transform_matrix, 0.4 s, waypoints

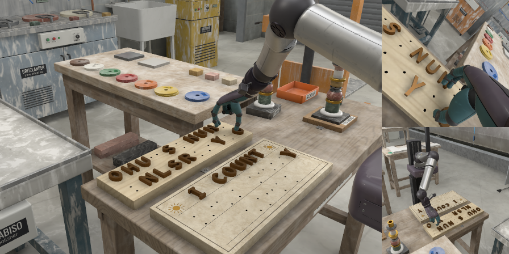R 700 -166 69, -1 0 -100, 96 27 -1, 54, tips 15 12 124, 24 81 126, 7 82 125, -10 40 66, -21 39 59. Base. Camera -52 713 601, 66 -62 -43, -68 -73 1
matrix: -0.267 0.964 -0.006 0.700 0.964 0.267 0.000 -0.166 0.001 -0.006 -1.000 0.069; gripper: 0.054; thumb: 0.015 0.012 0.124; index: 0.024 0.081 0.126; middle: 0.007 0.082 0.125; ring: -0.010 0.040 0.066; little: -0.021 0.039 0.059
base: 0.000 0.000 0.000

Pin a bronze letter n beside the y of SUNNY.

matrix: -0.307 0.952 0.003 0.761 0.952 0.307 0.003 -0.157 0.002 0.004 -1.000 0.062; index: 0.024 0.082 0.125; little: -0.021 0.040 0.059
